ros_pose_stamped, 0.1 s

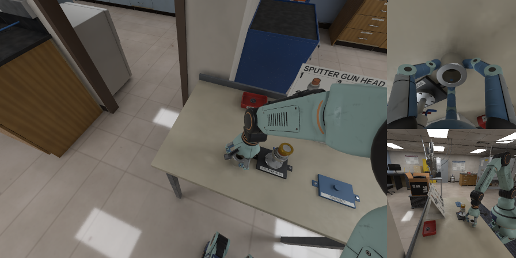R 359 235 39, 0 0 -100, 80 59 0, 49, tips 0 -32 145, 28 17 146, -28 16 146. Base. Camera 34 249 638, 47 30 -83, 54 -84 0
pose: {position: {x: 0.3595, y: 0.2351, z: 0.0392}, orientation: {x: 0.451, y: 0.893, z: 0.002, w: 0.000}}
gripper: {position: 0.0485}
thumb: {thumb_x: 0.0000, thumb_y: -0.0320, thumb_z: 0.1451}
index: {index_x: 0.0279, index_y: 0.0165, index_z: 0.1457}
middle: {middle_x: -0.0281, middle_y: 0.0159, middle_z: 0.1456}
base: {forward: 0.0000, left: 0.0000, turn_left: 0.000}

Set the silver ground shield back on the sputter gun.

pose: {position: {x: 0.3595, y: 0.2351, z: 0.0521}, orientation: {x: 0.439, y: 0.898, z: 0.002, w: 0.001}}
gripper: {position: 0.0339}
thumb: {thumb_x: 0.0000, thumb_y: -0.0027, thumb_z: 0.1318}
index: {index_x: -0.0100, index_y: -0.0059, index_z: 0.1217}
middle: {middle_x: 0.0103, middle_y: -0.0056, middle_z: 0.1207}
base: {forward: -0.0001, left: -0.0002, turn_left: 0.000}
